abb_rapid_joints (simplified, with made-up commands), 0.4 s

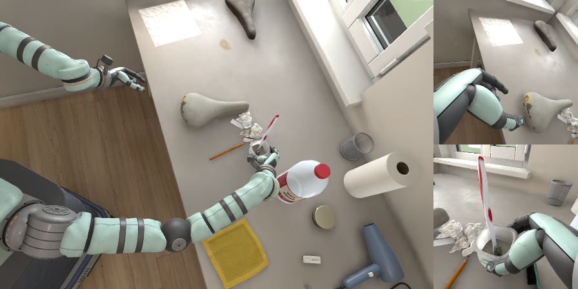R joints 44 68 12 48 99 -66 33, 643 -629 55, 40 50 -77, 78 -62 0, 53, tips 12 7 104, 17 73 105, 3 73 105. L joints 121 27 -81 90 -142 71 -28, 602 -184 182, 27 -86 -43, -69 -48 54, 30, tips 13 -10 104, 13 -68 105, 5 -37 62. Torso joints 95. Camera 226 -503 975, 37 3 -93, 44 -88 15
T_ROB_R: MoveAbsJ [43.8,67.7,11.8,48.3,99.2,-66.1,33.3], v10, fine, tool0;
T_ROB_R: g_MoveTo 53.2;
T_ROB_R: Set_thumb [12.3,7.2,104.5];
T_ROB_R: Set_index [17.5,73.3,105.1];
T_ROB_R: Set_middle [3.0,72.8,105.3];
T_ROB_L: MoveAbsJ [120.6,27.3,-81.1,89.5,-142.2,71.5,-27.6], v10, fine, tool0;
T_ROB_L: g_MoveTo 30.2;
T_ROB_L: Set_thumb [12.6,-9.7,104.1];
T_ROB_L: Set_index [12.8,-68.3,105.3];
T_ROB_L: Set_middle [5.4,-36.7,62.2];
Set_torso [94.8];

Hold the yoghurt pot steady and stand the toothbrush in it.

T_ROB_R: MoveAbsJ [44.5,66.6,11.5,46.6,98.5,-64.9,31.3], v30, fine, tool0;
T_ROB_R: g_MoveTo 38.5;
T_ROB_R: Set_thumb [12.5,12.2,104.5];
T_ROB_R: Set_index [17.4,69.6,105.2];
T_ROB_R: Set_middle [3.1,71.4,105.2];
T_ROB_L: g_MoveTo 29.8;
T_ROB_L: Set_thumb [12.7,-9.5,104.1];
T_ROB_L: Set_index [12.8,-68.4,105.3];
T_ROB_L: Set_middle [5.4,-37.0,62.0];
